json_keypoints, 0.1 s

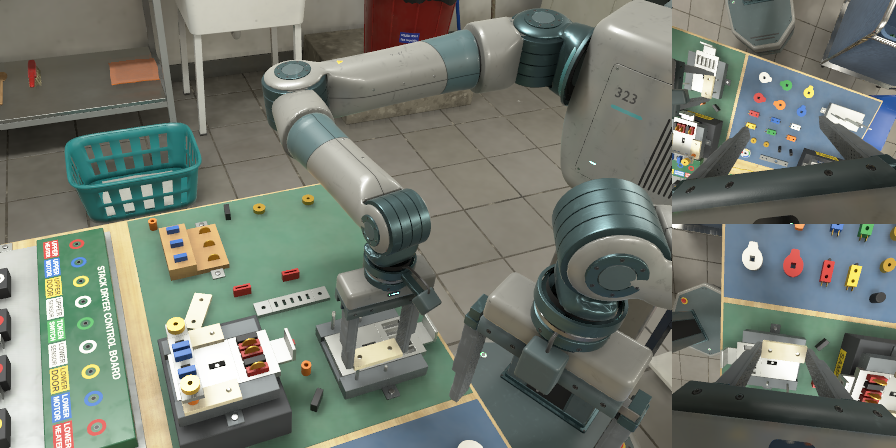R 575 -156 88, 0 0 -100, 89 -45 0, 79. L 682 93 294, 0 0 -100, 0 100 0, 128. Base. Camera 1069 154 845, -58 -48 -66, -67 74 5
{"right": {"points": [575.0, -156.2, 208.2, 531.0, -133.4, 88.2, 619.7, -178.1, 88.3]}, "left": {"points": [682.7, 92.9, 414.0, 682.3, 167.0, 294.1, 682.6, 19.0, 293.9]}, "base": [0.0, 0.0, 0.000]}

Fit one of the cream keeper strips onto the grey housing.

{"right": {"points": [574.9, -156.5, 206.1, 535.3, -136.1, 86.1, 615.1, -176.1, 86.2]}, "left": {"points": [682.7, 92.9, 413.8, 682.4, 167.0, 293.9, 682.6, 19.0, 293.8]}, "base": [0.1, 0.0, 0.000]}
